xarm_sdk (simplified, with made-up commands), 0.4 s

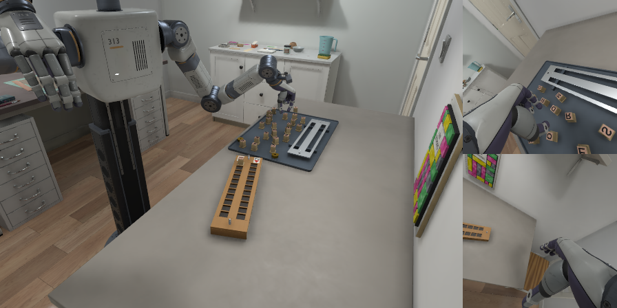R 469 -328 1262, 0 0 -100, 100 0 0, 96, tips 15 -12 123, 21 106 124, 4 106 125, -13 107 122, -28 104 102. L 398 551 962, 0 -1 -100, -22 -98 1, 16, tips 15 -25 124, 15 -69 125, 6 -43 74, -10 -40 66, -22 -39 60. Base. Camera 1046 -487 1434, -59 63 -50, 73 69 1
right.set_servo_cartesian([469.3, -327.8, 1261.5, 180.0, 0.0, 90.0])
right.set_gripper_position(850)
right.move_thumb(15.0, -12.0, 123.1)
right.move_index(21.1, 105.6, 124.2)
right.move_middle(3.9, 106.3, 125.3)
right.move_ring(-12.5, 106.7, 121.6)
right.move_little(-28.1, 104.4, 102.2)
left.set_servo_cartesian([397.9, 551.4, 962.3, 179.7, -0.3, -12.6])
left.set_gripper_position(142)
left.move_thumb(15.2, -25.1, 123.9)
left.move_index(14.7, -68.8, 125.1)
left.move_middle(6.4, -43.5, 73.6)
left.move_ring(-10.1, -40.3, 66.2)
left.move_little(-21.7, -38.8, 59.7)
base.move(0.0, 0.0, 0.0)

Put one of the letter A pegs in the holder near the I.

right.set_servo_cartesian([469.3, -327.9, 1261.4, 180.0, 0.0, 90.0])
left.set_servo_cartesian([376.4, 657.1, 957.0, 180.1, -0.1, 0.5])
left.set_gripper_position(144)
left.move_thumb(15.0, -25.0, 123.9)
left.move_index(15.4, -68.8, 125.0)
left.move_middle(6.4, -43.7, 73.9)
left.move_ring(-10.2, -40.0, 65.6)
left.move_little(-21.5, -38.7, 59.7)
base.move(0.0, -0.1, 0.0)
